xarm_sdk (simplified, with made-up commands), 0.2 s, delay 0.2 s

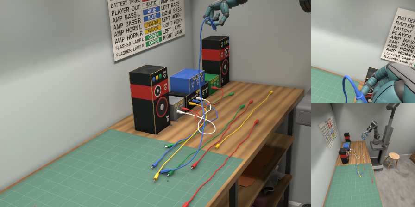R 389 454 452, 12 52 -85, 99 -16 3, 3, tips 14 27 91, 16 47 92, 6 37 55. Base. Camera -148 1571 664, 54 -76 -35, -83 -55 -7
arm.set_servo_cartesian([389.4, 453.7, 452.5, 177.7, -32.1, 81.8])
arm.set_gripper_position(27)
arm.move_thumb(14.0, 27.3, 90.5)
arm.move_index(15.5, 47.5, 91.9)
arm.move_middle(5.6, 37.3, 54.7)
base.move(0.0, 0.0, 0.0)

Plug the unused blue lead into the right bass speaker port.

arm.set_servo_cartesian([389.0, 455.5, 451.9, 177.7, -32.0, 81.8])
arm.set_gripper_position(0)
arm.move_thumb(14.3, 31.2, 88.8)
arm.move_index(16.2, 43.5, 89.9)
arm.move_middle(5.6, 37.3, 54.8)
base.move(-0.1, -13.4, 0.1)
